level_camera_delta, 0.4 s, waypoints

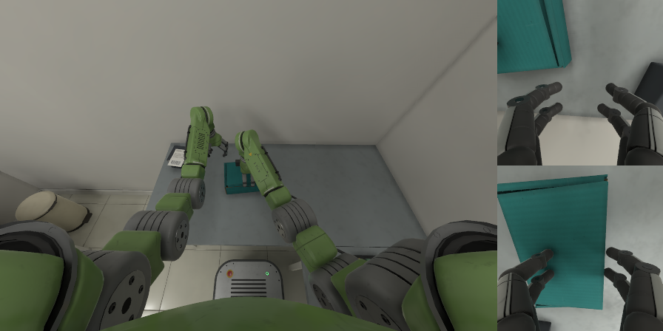R -3 699 420, 0 100 2, 7 2 -100, 80, tips 18 -48 147, 18 48 147, -18 46 147, -18 -51 146. L -163 676 554, 8 99 11, -100 8 4, 65, tips 19 46 147, 18 -35 146, -18 -36 146, -18 37 147. Base. Head 0 55. Camera 799, 0 82 57, 100 0 0

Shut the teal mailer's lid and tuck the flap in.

R500509497496500500499t501501500i500500500m500502500r500507501 L415474460509545539474t500482500i500510500m500511500r500489500 B500500500
